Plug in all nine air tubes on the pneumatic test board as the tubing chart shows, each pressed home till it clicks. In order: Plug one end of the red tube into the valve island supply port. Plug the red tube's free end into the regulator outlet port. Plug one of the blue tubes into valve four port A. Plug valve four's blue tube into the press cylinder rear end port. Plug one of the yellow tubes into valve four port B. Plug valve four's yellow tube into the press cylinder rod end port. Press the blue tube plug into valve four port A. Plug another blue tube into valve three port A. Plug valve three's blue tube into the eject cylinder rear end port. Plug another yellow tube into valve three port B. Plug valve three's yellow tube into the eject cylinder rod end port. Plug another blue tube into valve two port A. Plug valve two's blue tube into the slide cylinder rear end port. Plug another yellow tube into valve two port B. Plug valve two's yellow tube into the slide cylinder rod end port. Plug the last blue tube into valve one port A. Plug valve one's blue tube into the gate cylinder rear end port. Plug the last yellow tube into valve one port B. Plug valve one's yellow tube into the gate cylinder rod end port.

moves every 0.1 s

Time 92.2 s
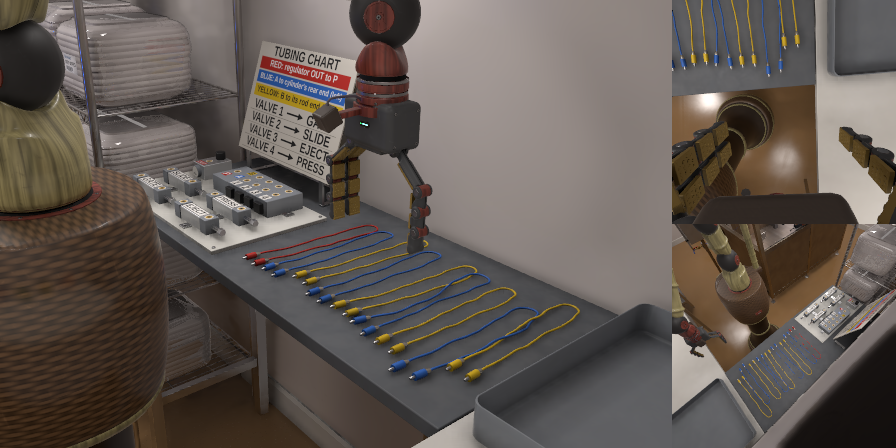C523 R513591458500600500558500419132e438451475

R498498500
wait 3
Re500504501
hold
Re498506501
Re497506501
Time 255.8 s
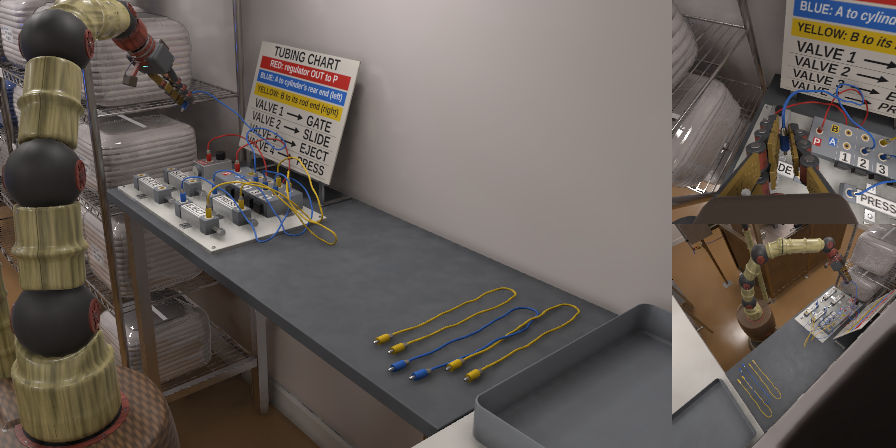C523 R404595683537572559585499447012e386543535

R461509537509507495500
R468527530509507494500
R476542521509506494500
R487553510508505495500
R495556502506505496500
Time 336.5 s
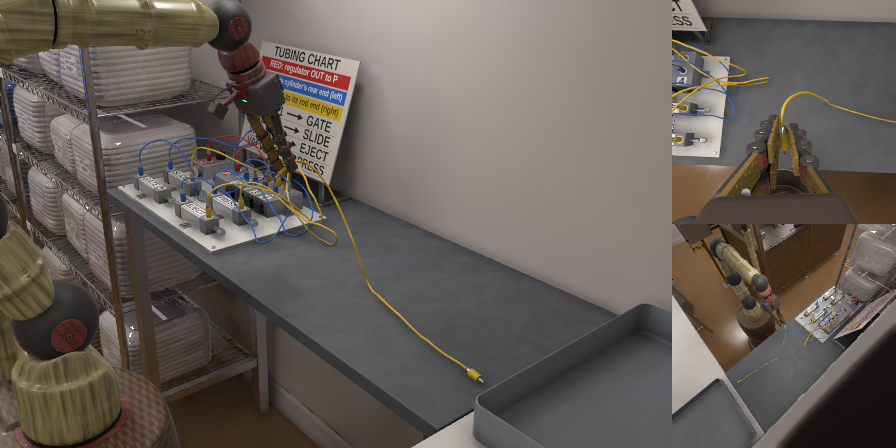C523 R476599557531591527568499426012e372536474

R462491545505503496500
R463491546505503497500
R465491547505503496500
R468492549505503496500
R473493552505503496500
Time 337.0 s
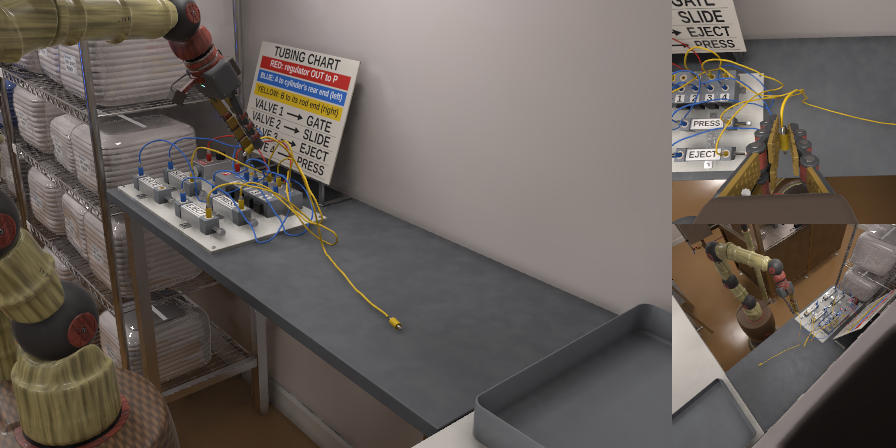C523 R457594583541586531562498421012e379535470

R478494555505503496500
R484495557505503495500
R488497558505503495500
R494498558505503495500
R498498558504503495500
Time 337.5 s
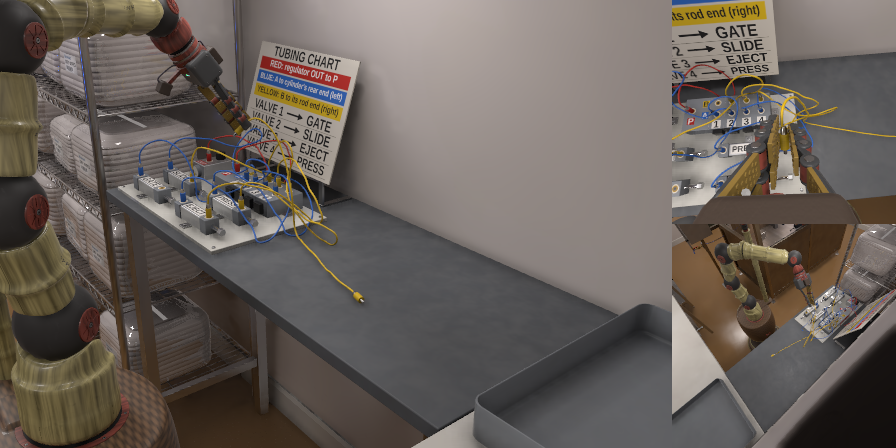C523 R449592612550580533556499417012e389534488

R502498558504503495500
R504499559504503494500
R505500558505503494500
R505500558505503494500
R505499558504503494500
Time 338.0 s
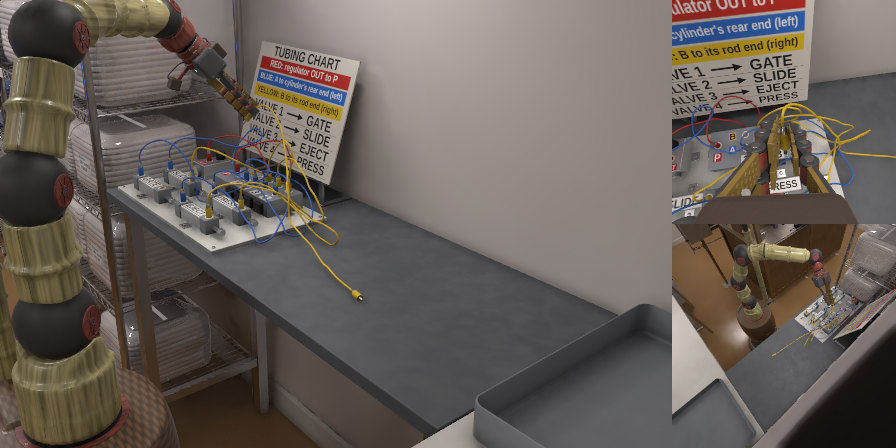C523 R451592641559573534551499414012e393537515

R505501558504503494500
R505508557504503494500
R505517553505503493500
R504530543504503493500
R503542531504503493500
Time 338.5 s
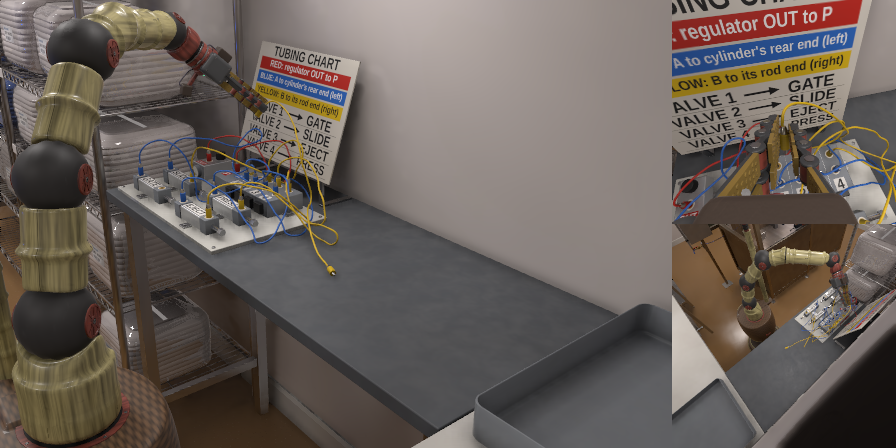C523 R453597667567566534546499411012e395548541

R501552517504503494500
R500556507503503495500
R500555500502502495500
R501551498502502496500
R500540498
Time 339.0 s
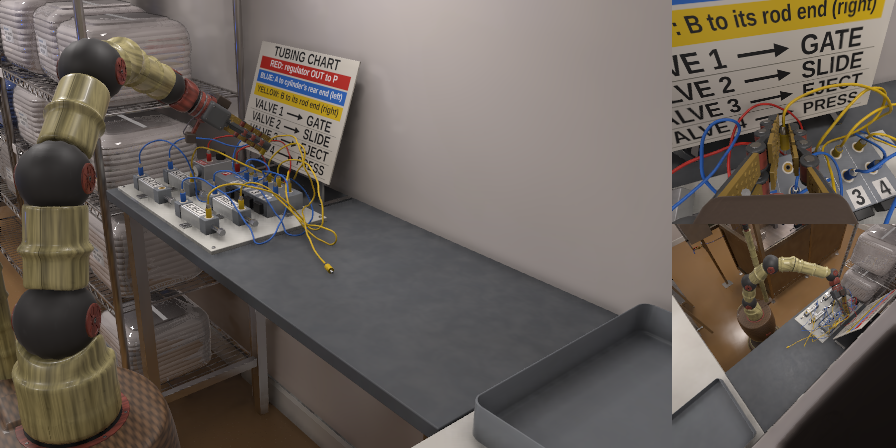C523 R454626674575558533540500408012e394557550

R499526498501501499500
R499511498
hold
R500498499
hold
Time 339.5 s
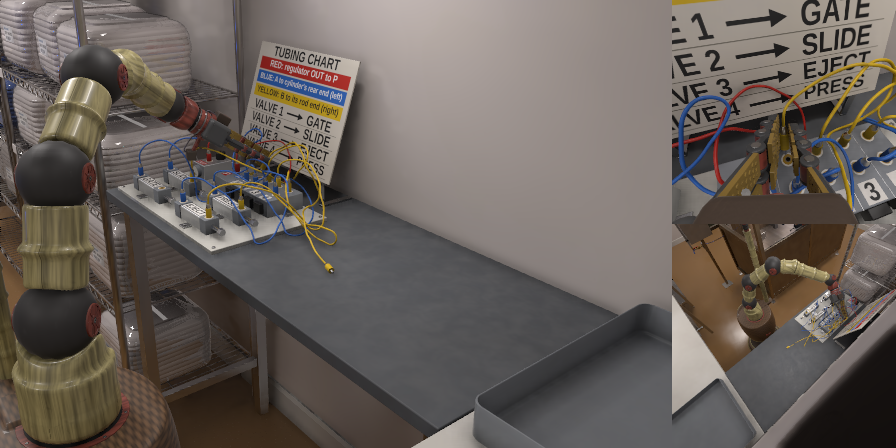C523 R453633674576557533540500408012e393559552

hold
hold
R500497498
R500497497
R500497496
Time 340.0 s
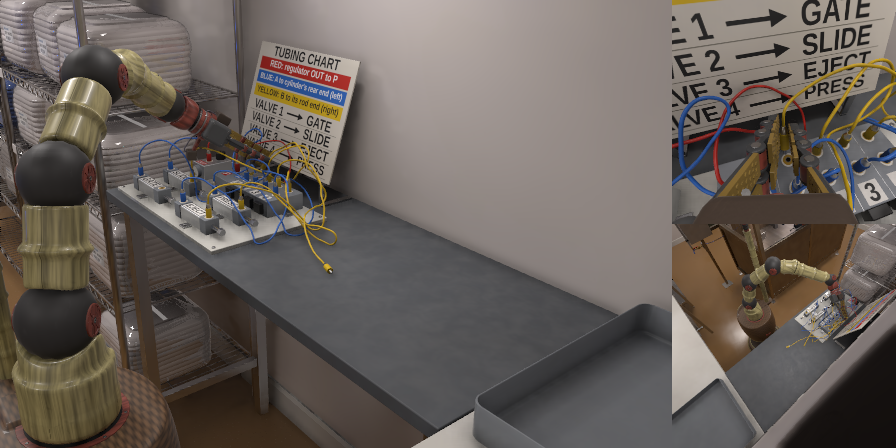C523 R454633674576557533540500408012e394559552

hold
hold
R500498499
hold
hold
R501503498
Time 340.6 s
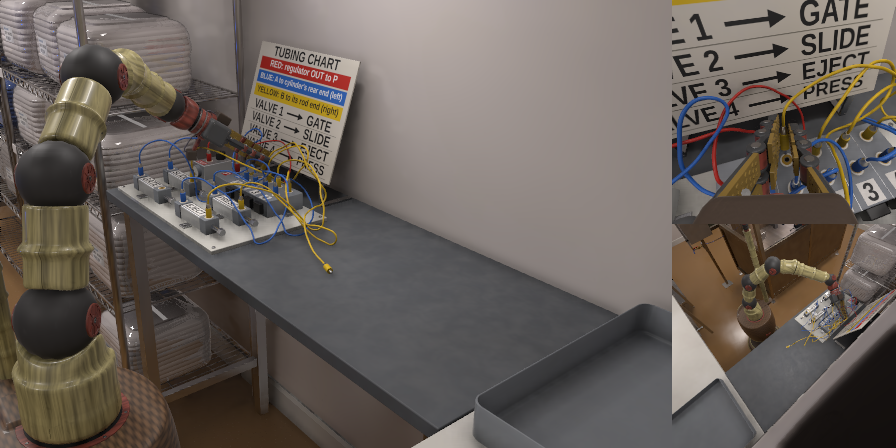C523 R454633674576557533540500408012e394559552

R502507498
R501509497
R497506497
R495503496
R494503496
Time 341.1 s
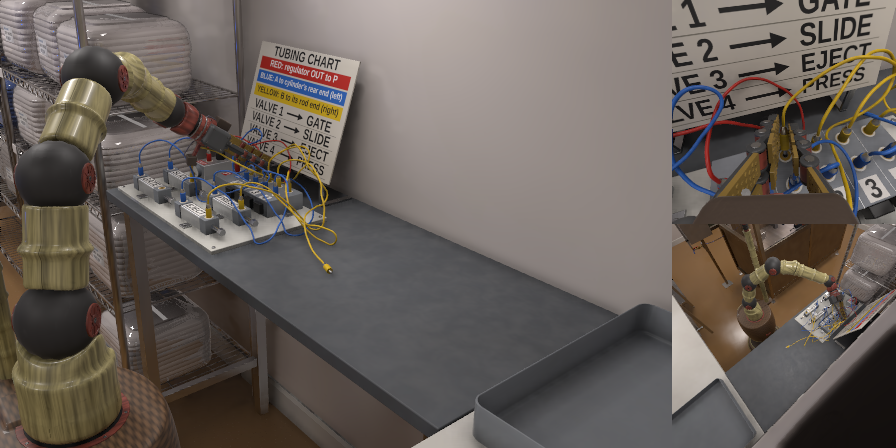C523 R453636673576557533540500408012e393560552

R494503496
R493501495
R492500495
R491500494
R491501494
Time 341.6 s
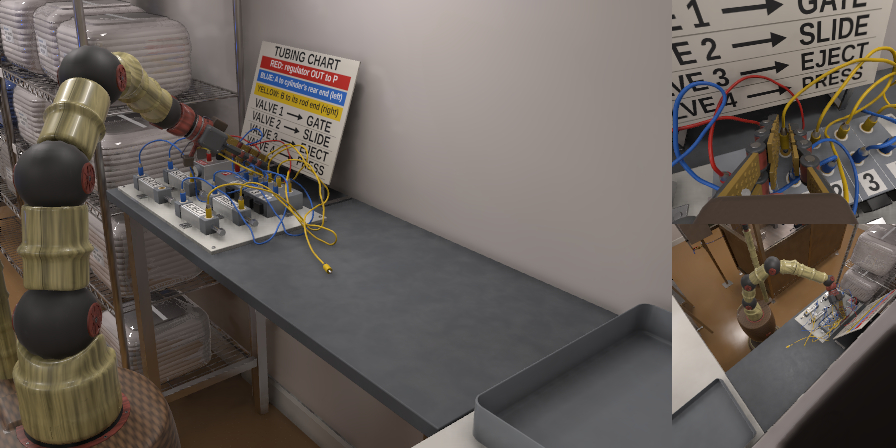C523 R451636672576556533540500408012e393559552

R492502495
R495505496
R498508497
R499511497
R499512497
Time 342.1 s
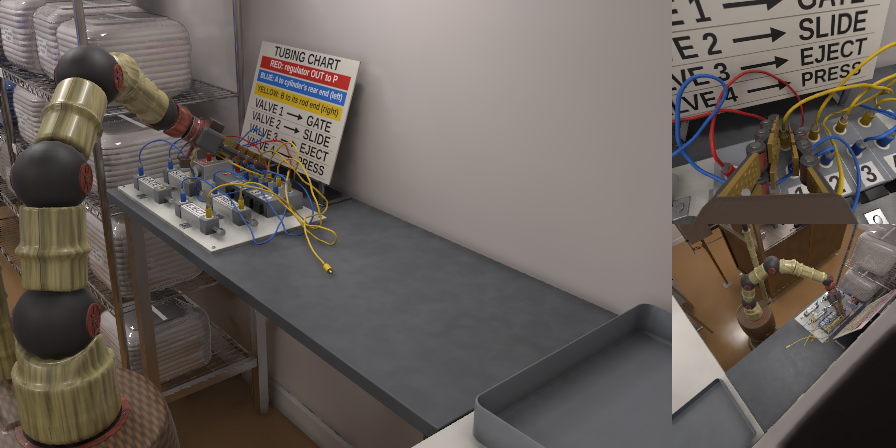C523 R450637671576556533540501408012e392559551

R499512497
R499512497
hold
hold
hold
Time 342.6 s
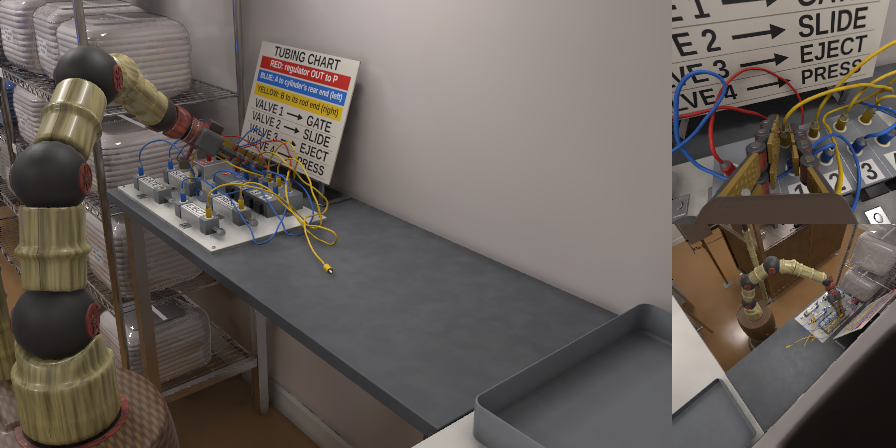C523 R449637671576556533540501408012e392560552

hold
hold
hold
R499509497
R499510497
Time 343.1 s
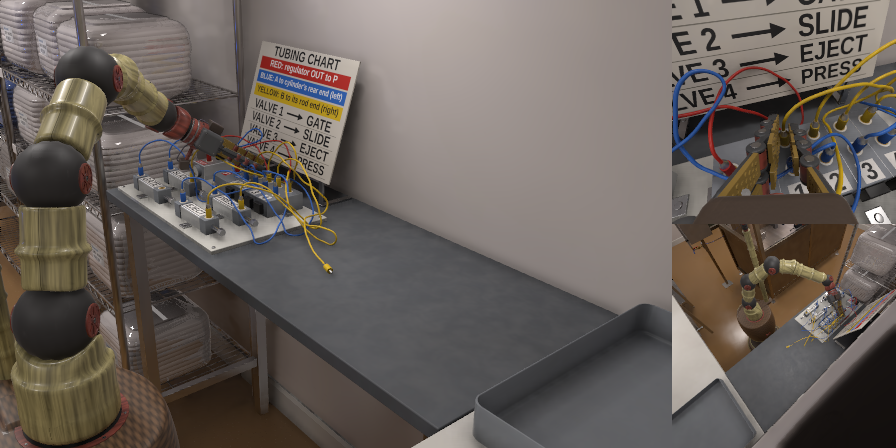C523 R449638671576556533540501408012e392560552

R498511497
hold
R498510497
hold
hold
hold
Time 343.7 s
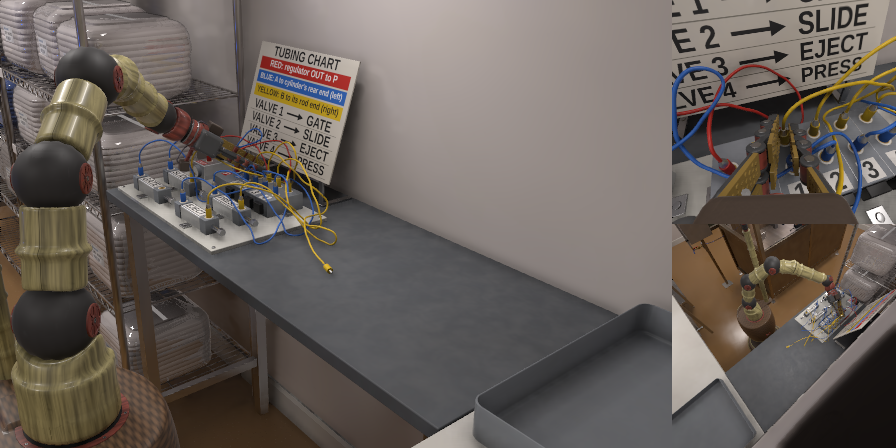C523 R449638671576555533540501408012e392560552

R499503497
R500499498499500501510
R500498498499500501506
hold
hold
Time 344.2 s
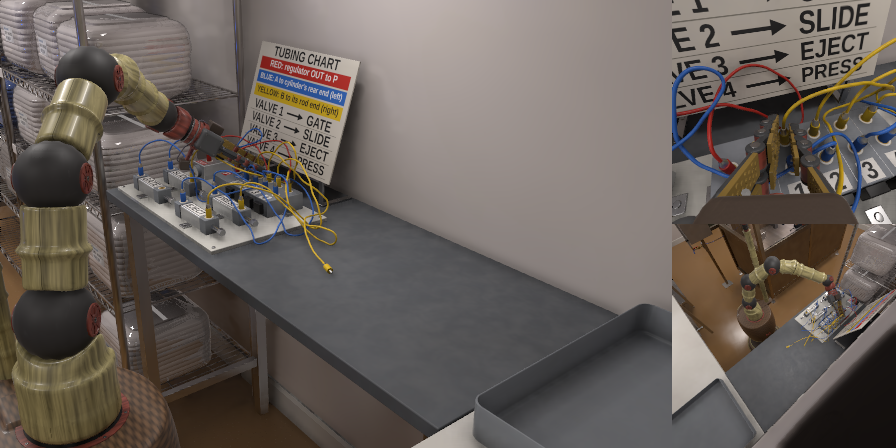C523 R449638671576557533540500408015e392559551

hold
hold
R501498498
R500494499
R500489499500500499482
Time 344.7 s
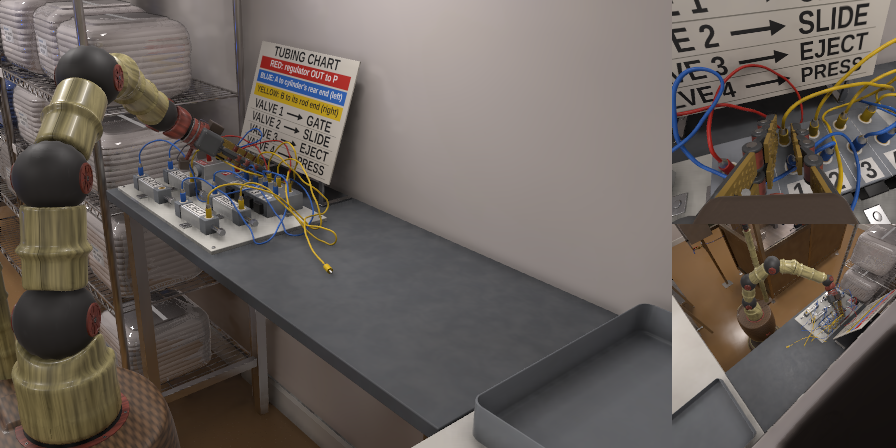C523 R449638671576557533540500408018e392559551

hold
hold
hold
hold
hold
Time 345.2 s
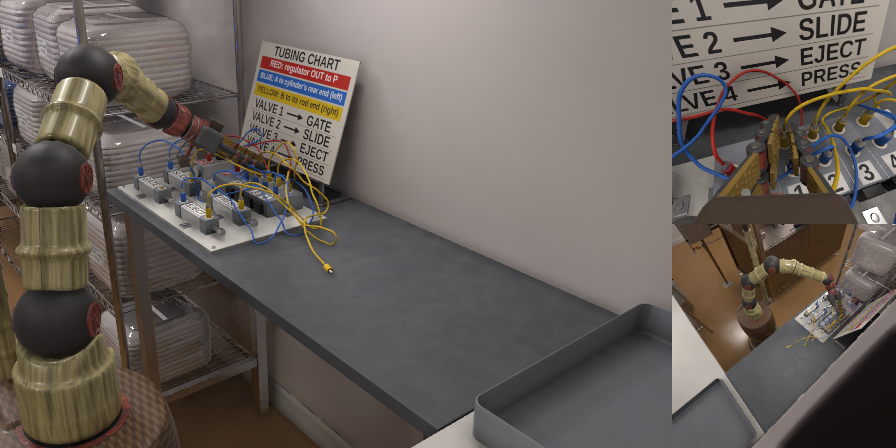C523 R449636671576556532540499408011e392559551

hold
R499499498
R499502498
R500505498
R500508498
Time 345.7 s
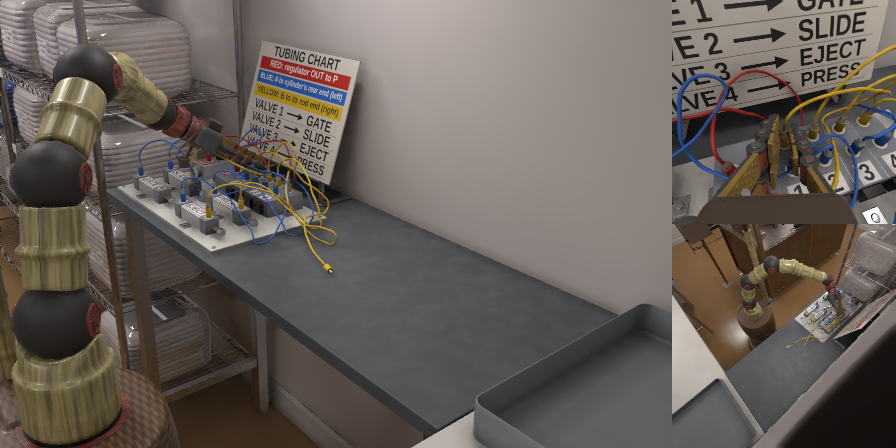C523 R449636671576555533540500408011e392559551

R501509499
R502510499
R500509499
R498509497
hold
